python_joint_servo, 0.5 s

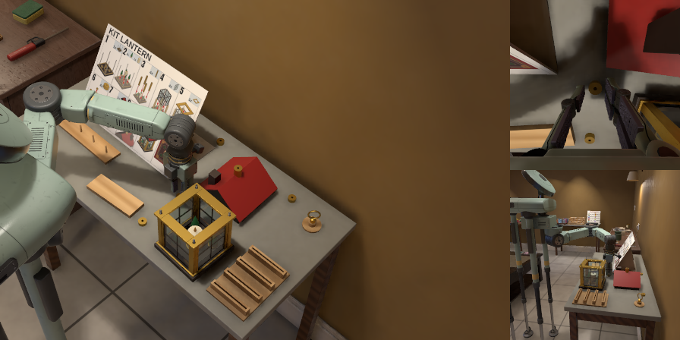R joints -46 95 89 119 85 88 -64, 642 -98 34, 0 0 -100, -14 -99 0, 34. Torso joints 617. Base. Camera -303 -812 1504, 59 30 -75, 54 -84 8
arm.servo_j([-0.807, 1.659, 1.556, 2.071, 1.488, 1.543, -1.120])
arm.gripper.move(0.034)
torso.move(0.617)
base.move(0.000, 0.000, 0.000)

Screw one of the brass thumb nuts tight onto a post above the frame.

arm.servo_j([-0.804, 1.642, 1.586, 2.073, 1.517, 1.523, -1.123])
